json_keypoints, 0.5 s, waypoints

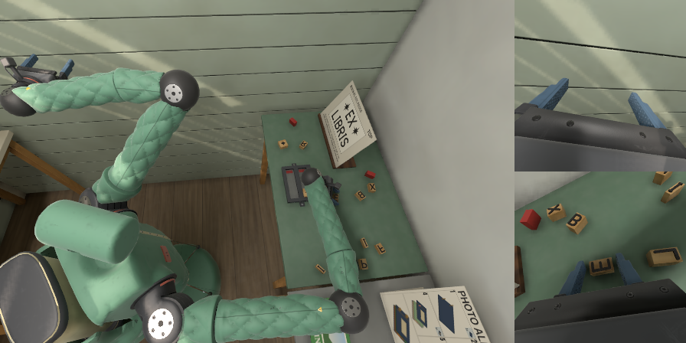R 889 -300 890, 45 -58 -68, -79 -62 0, 56. L 240 670 1345, 67 74 -7, 73 -67 -10, 110. Base. Camera 298 -349 1947, 32 33 -89, 76 -65 4
{"right": {"points": [834.6, -229.9, 971.4, 918.7, -276.5, 890.1, 859.0, -323.1, 890.3]}, "left": {"points": [159.6, 581.0, 1353.6, 287.6, 625.7, 1338.5, 192.6, 713.4, 1352.0]}, "base": [0.0, 0.0, 0.000]}

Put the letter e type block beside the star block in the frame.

{"right": {"points": [834.0, -230.5, 971.2, 908.9, -284.1, 890.2, 868.9, -315.8, 890.3]}, "left": {"points": [159.9, 580.7, 1353.8, 288.0, 625.4, 1338.7, 192.9, 713.1, 1352.1]}}
